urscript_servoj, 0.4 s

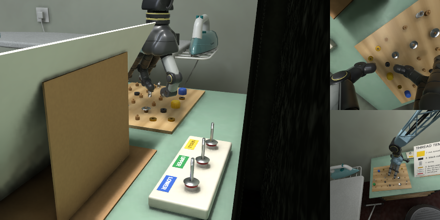R joints 5 46 34 110 -43 37 -82, 639 225 833, 1 -1 -100, -76 65 -1, 41, tips 0 -34 158, 30 125 157, 0 31 160, -30 125 157. Torso joints 496. Camera 843 -566 1077, -21 92 -34, 97 23 2
servoj([0.0895, 0.8024, 0.6021, 1.9245, -0.7590, 0.6507, -1.4310])
rq_move(186)
set_thumb([0.000, -0.034, 0.158])
set_index([0.030, 0.125, 0.157])
set_middle([0.000, 0.031, 0.160])
set_ring([-0.030, 0.125, 0.157])
set_torso([0.496])

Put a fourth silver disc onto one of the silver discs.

servoj([0.0330, 0.8079, 0.5647, 1.9911, -0.7986, 0.5791, -1.3609])
set_thumb([0.000, -0.033, 0.158])
set_index([0.030, 0.124, 0.157])
